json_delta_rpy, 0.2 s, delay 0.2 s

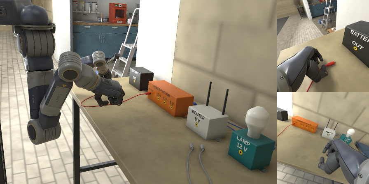R 309 -329 151, 22 32 -92, 97 -8 21, 6, tips 17 32 107, 18 62 108, 7 44 74, -10 40 66, -21 39 60. L 533 267 29, 45 -4 -89, -8 -100 0, 6, tips 17 -32 107, 18 -62 108, 6 -44 74, -10 -40 66, -21 -39 60. Base. Camera -1 -1150 499, 43 85 -32, 90 -43 7

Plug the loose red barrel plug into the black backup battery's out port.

{"left": {"position": {"x": 3.1, "y": -0.3, "z": -12.0}, "rotation": {"roll": 0.0, "pitch": -0.2, "yaw": 0.2}}}
